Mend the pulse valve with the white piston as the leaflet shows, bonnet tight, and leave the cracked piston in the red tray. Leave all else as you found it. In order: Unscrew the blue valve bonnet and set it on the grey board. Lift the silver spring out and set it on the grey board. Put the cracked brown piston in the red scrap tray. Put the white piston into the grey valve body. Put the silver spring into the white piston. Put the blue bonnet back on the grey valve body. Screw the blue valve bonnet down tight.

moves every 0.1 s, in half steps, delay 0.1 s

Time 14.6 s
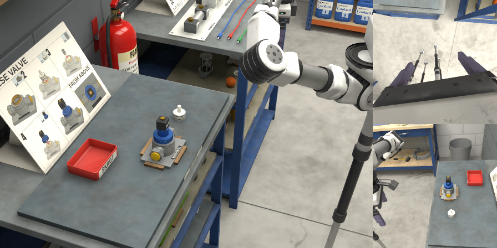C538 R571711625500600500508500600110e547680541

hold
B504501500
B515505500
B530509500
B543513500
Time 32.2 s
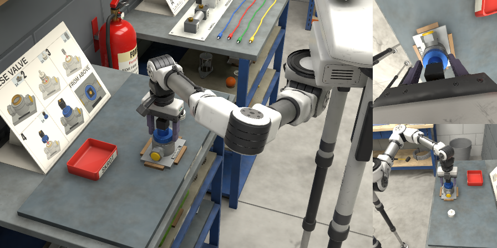C538 R484758565500600500419500558066e533695489

R500500500500606500500e495528495
R500500500500606500500
R500500500500608500500e494524499
R500500500500608500500
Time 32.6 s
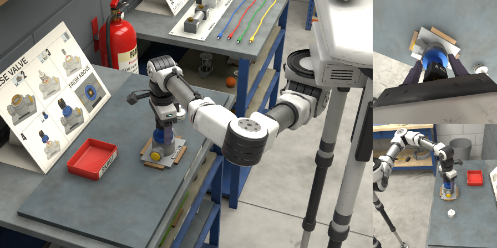C538 R484758565500600500486500599066e532701488

R500500500500606500500
R500500500500606500500e494522501
R500500500500606500500
R500500500500606500500e496518499
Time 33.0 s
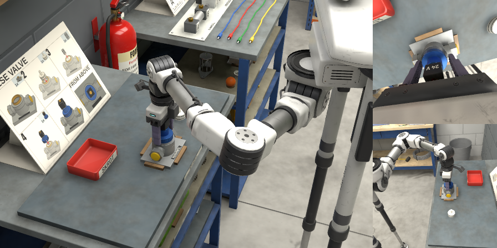C538 R484758565500600501569499572066e531707487

R500500500500608502500
R500500500500608502500
R500500500500606500500e496518501
R500500500500606500500
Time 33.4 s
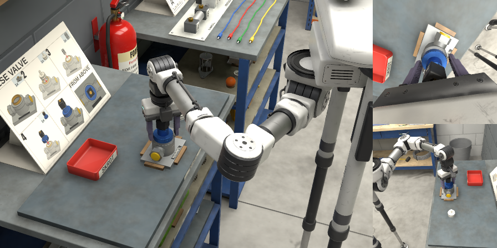C538 R484758565500600500600500509066e530711487

R500500500500606500500e495514503
R500500500500608500500
R500500500500608500500e498508502
R500500500500606500500e505480497
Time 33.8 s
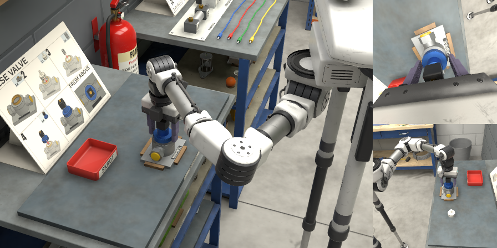C538 R484758565500600500575500434066e530714488

R500500500500606502500e504478499
R500500500500606502500
R500502500500608500500e498518500
R500500500500608498500
